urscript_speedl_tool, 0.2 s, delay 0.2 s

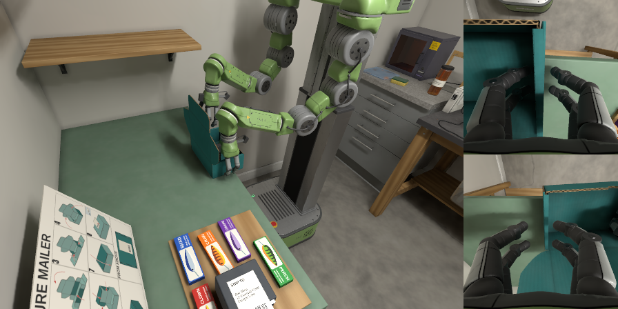R -88 609 971, -15 99 -8, 47 0 -88, 40, tips 18 -28 147, 18 28 147, -18 28 146, -18 -28 146. L 12 700 759, 1 100 -1, 47 -1 -88, 30, tips 19 23 146, 18 -23 147, -18 -23 147, -18 23 147. Base. Camera 1550, 3 64 77, 100 -4 0

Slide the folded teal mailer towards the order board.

speedl(in_tool([-0.001, 0.000, 0.001, 0.00, 0.00, 0.00]), a=5) # right
rq_move(174) # right
set_thumb([0.000, 0.000, 0.000]) # right
set_index([0.000, 0.000, 0.000]) # right
set_middle([0.000, 0.000, 0.000]) # right
set_ring([0.000, 0.000, 0.000]) # right
speedl(in_tool([0.003, 0.000, -0.084, 0.01, -0.02, -0.02]), a=5) # left
rq_move(197) # left
set_thumb([0.000, 0.000, 0.000]) # left
set_index([0.000, 0.007, 0.001]) # left
set_middle([0.000, 0.005, 0.000]) # left
set_ring([0.000, -0.005, 0.000]) # left
set_base([0.000, 0.000, 0.00])
